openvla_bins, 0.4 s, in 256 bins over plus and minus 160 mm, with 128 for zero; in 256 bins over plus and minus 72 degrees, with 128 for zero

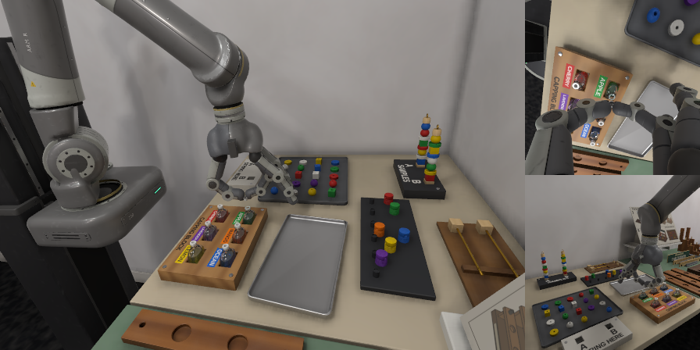R -37 49 624, 14 89 42, 99 -14 -3, 0, tips 0 -14 158, 30 100 173, 0 10 160, -30 100 173. Base. Camera 391, -11 -90 -43

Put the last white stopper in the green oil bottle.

130 141 133 128 128 128 1 128 129 127 128 128 128 128 127 128 128 128 129 128 128 128
